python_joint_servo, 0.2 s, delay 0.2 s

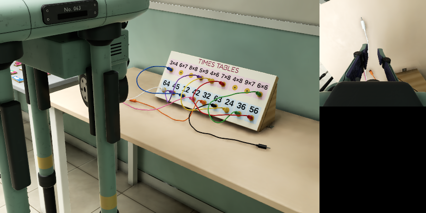R joints -70 106 101 58 -104 -86 -59, 724 461 124, 3 10 -99, 96 -29 0, 26. Torso joints 614. Base. Camera -420 -721 636, 71 57 -40, 64 -77 3
arm.servo_j([-1.228, 1.843, 1.768, 1.016, -1.813, -1.499, -1.038])
arm.gripper.move(0.026)
torso.move(0.614)
base.move(0.000, 0.000, 0.000)

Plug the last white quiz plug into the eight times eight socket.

arm.servo_j([-1.211, 1.786, 1.842, 0.892, -1.739, -1.423, -1.149])
